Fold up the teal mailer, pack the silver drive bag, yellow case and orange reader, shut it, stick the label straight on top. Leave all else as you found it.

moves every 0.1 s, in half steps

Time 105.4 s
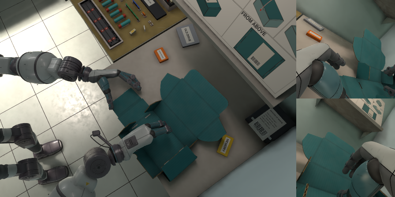C570 R497713292559576528569435532043t521526653i530590655m506589654e381703174 L461723332556535425420501440119t521512652i529373655m506372655e298729376

Re456556544
Re456554548
Re456550552
Re458548554
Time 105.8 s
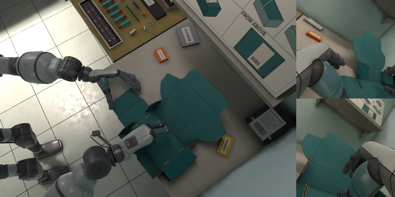C570 R497713292559576528569435532043t521526653i530590655m506589654e372714184 L461723332556535425420501440119t521512652i529373655m506372655e298729376

Re458548558
R498502502500500500500e460546562
Re466536554
R500500500
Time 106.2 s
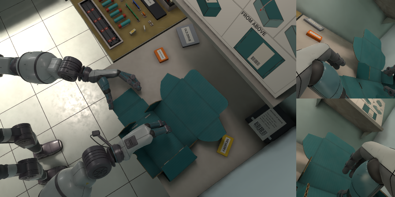C570 R496713292559576528569435532043t521526653i530590655m506589654e364723196 L461723332556535425420501440119t521512652i529373655m506372655e298729376

hold
L500500500
hold
hold
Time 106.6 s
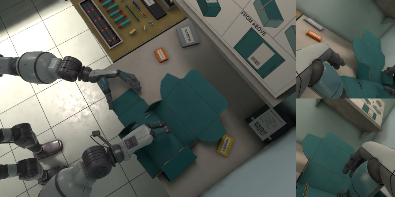C570 R497713292559576528569435532043t521526653i530590655m506589654e363723196 L461723332556535425420501440119t521512652i529373655m506372655e298729376

R498490498502496514500t500497500i500502500m500503500 L508498506498508500500t500502500i500497499m500498500
R498480492506492528500t500494500i500506500m500506500 L516496510496516502500i500496499m500497500
R500472490508490534500t500491500i500509500m500509500 L522494516496518502500
R498478490508488538500t501489500i500511500m500511500 L522496516496518504500m500499499
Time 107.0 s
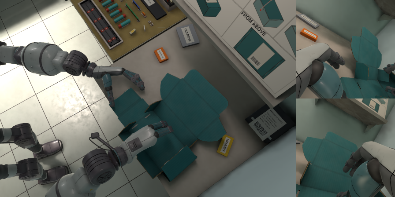C570 R496710291545583533577445533054t521521653i530595655m506595654e372716189 L463722333549534420415499447119t521513652i530370654m506370655e303722388

R494476488506488538500t501489500i500511500m500511500 L520494516496518504500t500501500
R490480486506488536500t500488500i500511500m500511500 L520494516496520502500
R486488486508490536500t500488500i500511500m500511500e536462476 L520496516496520502500
R484494486508490536500t500488500i500511500m500511500e528470482 L520494518496518504500
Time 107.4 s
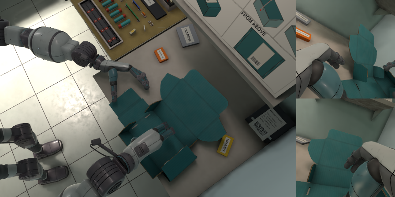C570 R492707289515590541587468538086t521505653i530611655m505611654e382706182 L468721336535532412408496461119t521514652i530370653m506370654e314708407

R478500486506488536500t500489500i500511500m500511500 L518496516496518504500
R474504484506488536500t500489500i500511500m500511500 L518496514498518502500
R470506482508490536500t500492500m500509500 L520496510498518502500
R468508482508490536500 L518498508496518502500
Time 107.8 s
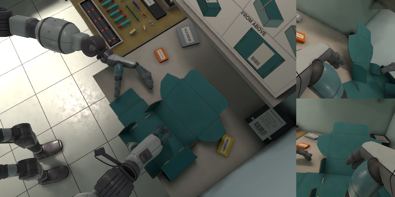C570 R484708286488588545589490544111t521492653i530624655m505624655e386701178 L471720338522531408404493474119t521514652i530370653m506370654e322700413

R470510486508490536500i500501500 L520496506496514502500
R476512486506490534500 L524498506498510502500
R480514490504492526500 L528502504
R486518492502496516500 L530506500e528498486
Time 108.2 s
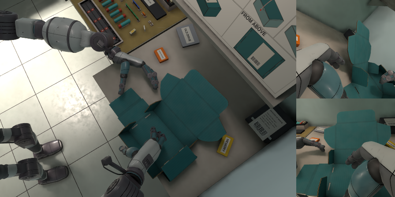C570 R478710283466581547587507550113t521491653i530625655m505625655e388699177 L476720339516529406402492481119t521514652i530370653m506370654e329701409

R490524496 L530508496e528498486
R494526498 L528508494e526500484
R498528500 L516508496
R502528500
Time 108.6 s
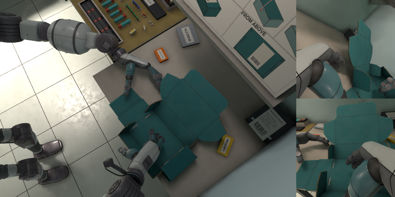C570 R477716283465581547586509550113t521491653i530625655m505625655e386701177 L481721338516529406402492481119t521514652i530370653m506370654e334701405

R502528502
R502524502
R502516502500500500500
R500506500
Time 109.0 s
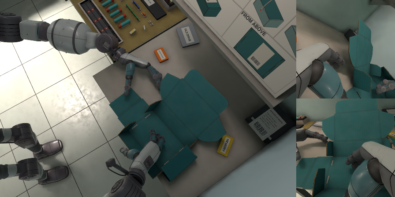C570 R478720283465581547586508550113t521492653i530625655m505625655e385702177 L481721339516530406402492480119t521514652i530370653m506370654e334701406

hold
hold
R502508504
R506518506
R508522506
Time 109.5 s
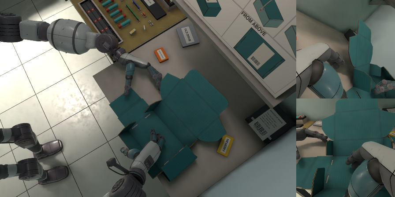C570 R478722284465581547586508550113t521491653i530625655m505625655e385703178 L481721338517530406402492480119t521514652i530370653m506370654e334701406

R508518506t500501500m500498500
R506510506500500502500i500501500m501500500
R506506504498500504500t500505501i500498500m500499500
R506506504496500506500t500509502i500495501m499498500
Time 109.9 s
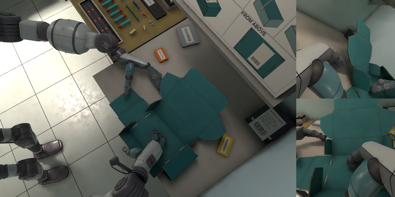C570 R479724285464581547586509550113t521492653i530625655m507624654e386703180 L481721338517530406402492480119t521514652i530370653m506370654e334701406

R506506504496500506500t500511502i500494501m499497500 L504500498
R506506504496500506500i500496501 L510500490
R508506504496500506500t500509501i500496500m499496501 L516502482
R508506504496500506500i500497500m498496501 L520504478
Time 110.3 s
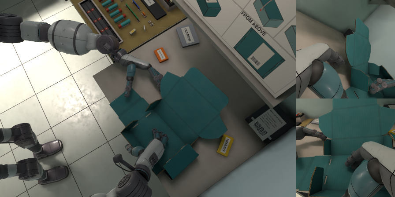C570 R481723286462581546586512550100t522500655i530618656m508622654e389702182 L482721336516529406402492480119t521514652i530370653m506370654e336701404

R506506504496500506500i500498500m498496501 L520504478
R506506504496500508500t499505500i500498500m498496500 L520502476
R506506504496500508500 L520502478
R506508504496500508500t499504500i500498500m498497501 L520502478
